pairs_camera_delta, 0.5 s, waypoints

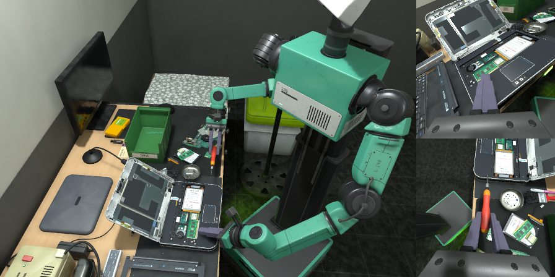R 25 52 1247, -8 98 21, -99 -10 9, 20. L -19 310 1017, -74 11 66, 57 -42 71, 0. Camera 963, 1 -73 -68

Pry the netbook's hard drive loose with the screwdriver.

R: position x=-7 y=+3 z=-10 rotation rx=+3.3 ry=+6.7 rz=+3.9 grip=-19 | L: position x=+3 y=+13 z=+11 rotation rx=-1.3 ry=+1.3 rz=-1.5 grip=+1
